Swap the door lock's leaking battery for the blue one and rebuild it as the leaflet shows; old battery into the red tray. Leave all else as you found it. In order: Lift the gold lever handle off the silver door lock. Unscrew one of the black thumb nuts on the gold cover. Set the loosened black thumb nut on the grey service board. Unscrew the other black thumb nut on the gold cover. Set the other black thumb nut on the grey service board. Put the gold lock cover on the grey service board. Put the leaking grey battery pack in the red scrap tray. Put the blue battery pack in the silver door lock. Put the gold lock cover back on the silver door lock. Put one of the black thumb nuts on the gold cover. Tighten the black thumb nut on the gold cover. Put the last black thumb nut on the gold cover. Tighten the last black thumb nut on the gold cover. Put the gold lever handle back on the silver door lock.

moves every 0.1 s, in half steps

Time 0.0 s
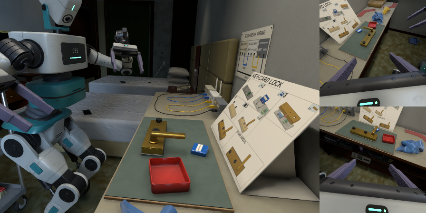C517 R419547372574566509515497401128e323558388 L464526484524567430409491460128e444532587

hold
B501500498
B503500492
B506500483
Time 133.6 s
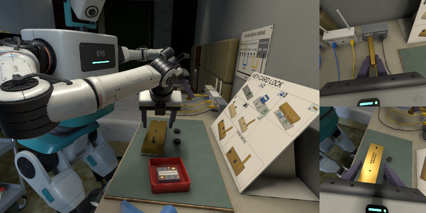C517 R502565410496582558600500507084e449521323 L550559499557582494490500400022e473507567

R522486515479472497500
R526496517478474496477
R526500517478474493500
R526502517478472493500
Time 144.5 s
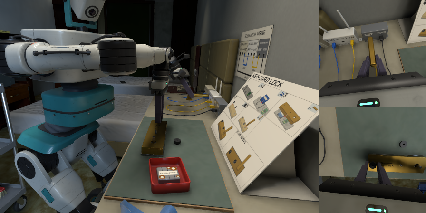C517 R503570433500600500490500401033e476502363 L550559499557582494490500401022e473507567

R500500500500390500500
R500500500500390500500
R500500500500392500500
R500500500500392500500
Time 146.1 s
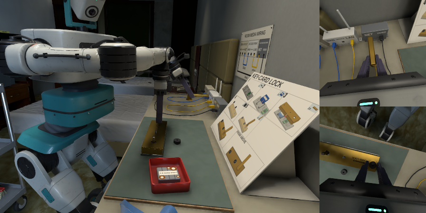C517 R503570432500600500490500599033e476505362 L550559499557582494490500401022e473507567

R500500500500390500500
R500500500500398500500
R500500500500438500500
R500500500500478500500
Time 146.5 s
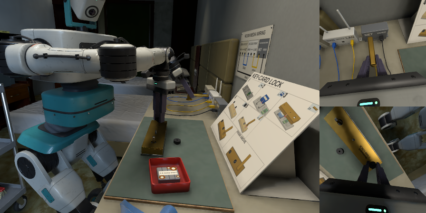C517 R503570433500600500436500577024e476505362 L550559499557582494490500401022e473507567

hold
R500500500500500500490
R500500500500502500490
R500500500500502500490
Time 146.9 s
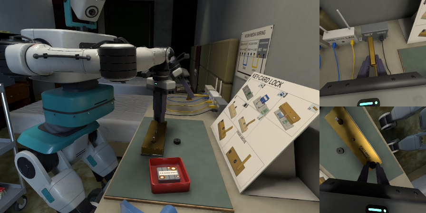C517 R503570433500600500436500577024e476505362 L550559499557582494490500401022e473507567

hold
hold
R500500500500546500500
R500500500500592500500
R500500500500608500500
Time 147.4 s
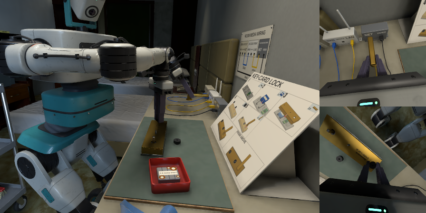C517 R503570433500600500465500594024e476505362 L550559499557582494490500401022e473507567

R500500500500608500500
R500500500500608500500
R500500500500610500500
R500500500500610500500
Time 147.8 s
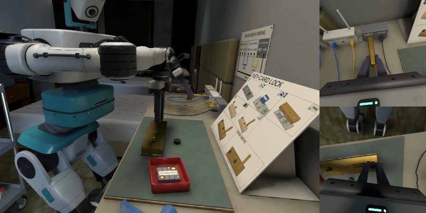C517 R503570433500600500547500589024e476504362 L550559499557582494490500401022e473507567

R500500500500608500500
R500500500500608500500
R500500500500610500500
R500500500500610500500
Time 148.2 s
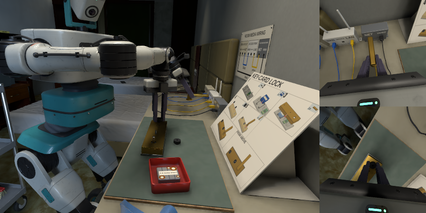C517 R503570433500600500597500525024e476504362 L550559499557582494490500401022e473507567

R500500500500608500500
R500500500500608500500
R500500500500610500500
R500500500500610500500
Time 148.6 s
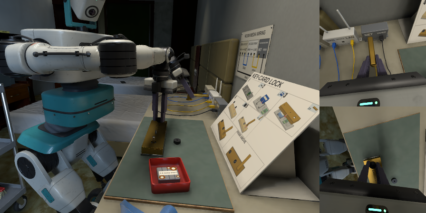C517 R503570433500600500583500445024e476503362 L550559499557582494490500401022e473507567

R500500500500608500500
R500500500500608500500
R500500500500610500500
R500500500500610500500
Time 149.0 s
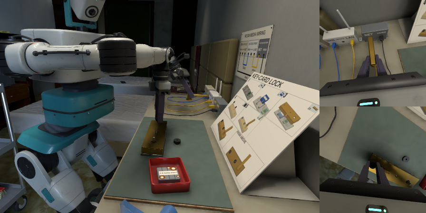C517 R503570433500600500515500401024e476502362 L550559499557582494490500401022e473507567

R500500500500608500500
R500500500500608500500
R500500500500608500500
R500500500500610500500
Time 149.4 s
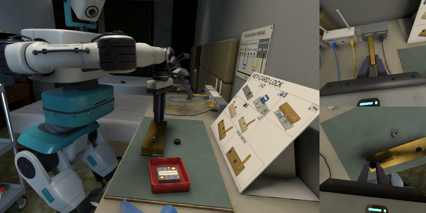C517 R503570433500600500437500422024e476501362 L550559499557582494490500401022e473507567

R500500500500610500500e500500500
R500500500500608500500
R500500500500600500510
R500500500500562500509
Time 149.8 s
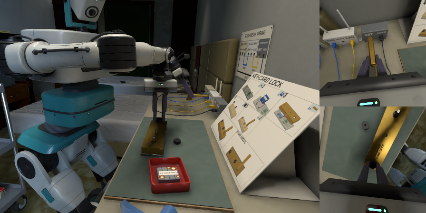C517 R503570433500600500400500493024e476500362 L550559499557582494490500401022e473508567

R500500500500522500500
hold
R500500500500492500500
R500500500500452500500
